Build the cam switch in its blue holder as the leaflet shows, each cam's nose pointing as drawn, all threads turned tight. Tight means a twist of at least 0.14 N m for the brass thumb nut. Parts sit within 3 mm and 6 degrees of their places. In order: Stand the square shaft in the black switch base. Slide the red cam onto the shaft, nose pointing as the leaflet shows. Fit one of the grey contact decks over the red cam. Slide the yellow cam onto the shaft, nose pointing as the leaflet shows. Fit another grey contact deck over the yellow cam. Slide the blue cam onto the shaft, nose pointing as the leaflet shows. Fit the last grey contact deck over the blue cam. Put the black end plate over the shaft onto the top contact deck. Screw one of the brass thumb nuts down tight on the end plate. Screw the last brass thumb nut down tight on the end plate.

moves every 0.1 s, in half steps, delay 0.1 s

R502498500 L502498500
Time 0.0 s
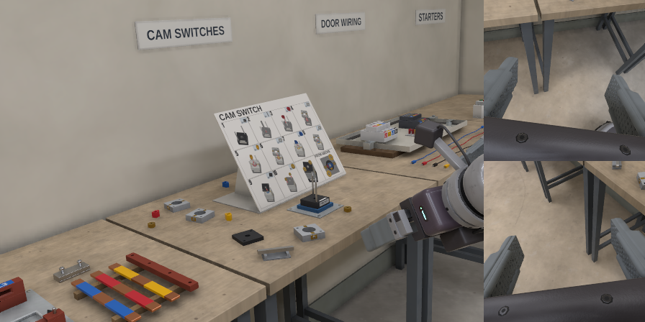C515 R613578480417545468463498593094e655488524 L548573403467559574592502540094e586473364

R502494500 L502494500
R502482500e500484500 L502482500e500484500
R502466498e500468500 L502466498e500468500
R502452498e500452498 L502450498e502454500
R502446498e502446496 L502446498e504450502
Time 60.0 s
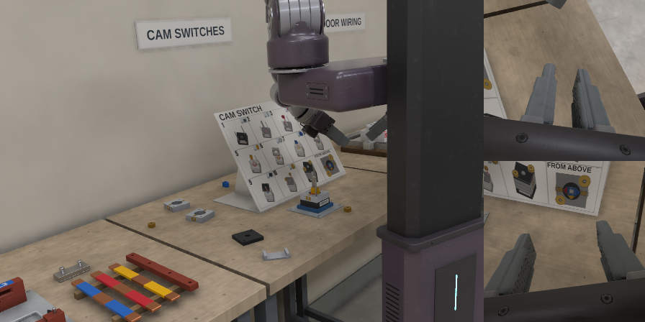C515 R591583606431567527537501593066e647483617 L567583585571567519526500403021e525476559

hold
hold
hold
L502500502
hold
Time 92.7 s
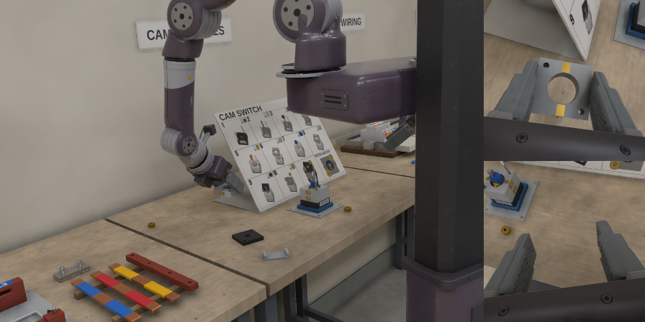C515 R593583570431567527537500593066e650483581 L489597546544568559580500440055e476491504

L614466491502508498500
L614470499500508498500
L617474507498508500500
L611482516498508500500
L605490522498508502500
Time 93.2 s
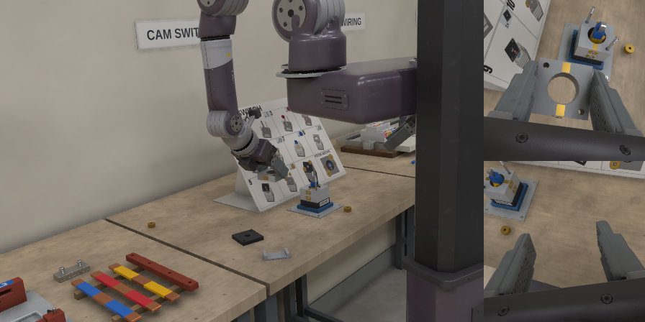C515 R593583570431567527537500593066e650483581 L520589546548569554575500434055e496480511

L585498523498508502500
L565502520
L541506514500504500500
L521508509
Le496504532
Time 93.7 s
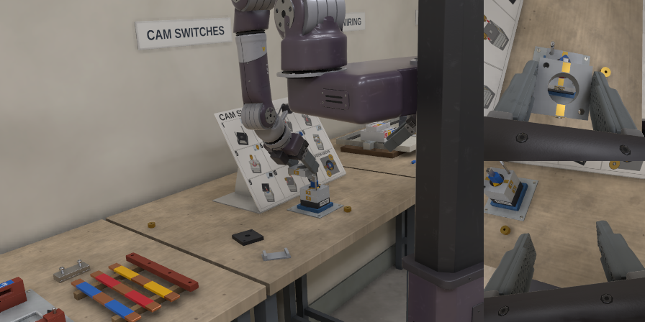C515 R593583570431567527537500593066e650483581 L535590551549571551572500431055e508479517

L500500500500500500500e491500525
Le493498516
hold
hold
L506500502
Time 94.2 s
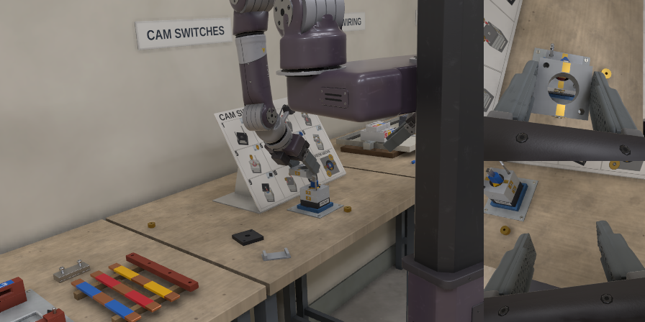C515 R593583570431567527537500593066e650483581 L535590551549571550572500430055e507480521

L515500509
L523500521
L530502526
L527506522
L521508517
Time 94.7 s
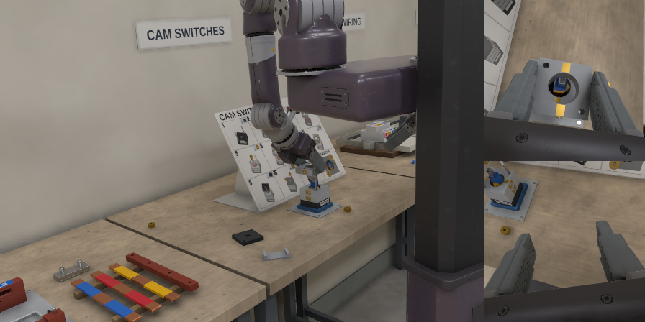C515 R593583570431567527537500593066e650483581 L540591556549571550572500430055e512481524

L510510507
L502510500500500500500
L498510498
L498510496
L498510496
